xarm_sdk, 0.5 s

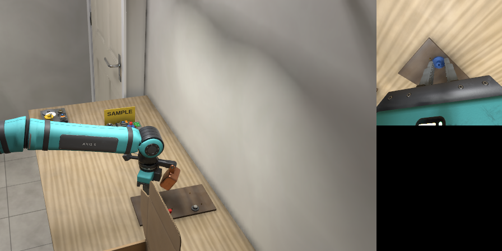R 697 -291 33, 0 0 -100, 79 61 0, 26. Base. Camera 54 -1130 988, 59 61 -53, 75 -65 8
arm.set_servo_cartesian([697.2, -291.5, 32.6, 179.9, 0.0, 127.7])
arm.set_gripper_position(199)
base.move(0.0, 0.0, 0.0)

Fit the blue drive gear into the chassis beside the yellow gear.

arm.set_servo_cartesian([696.5, -291.6, 40.7, 179.9, 0.0, 127.7])
arm.set_gripper_position(0)
base.move(0.3, 0.0, 0.0)
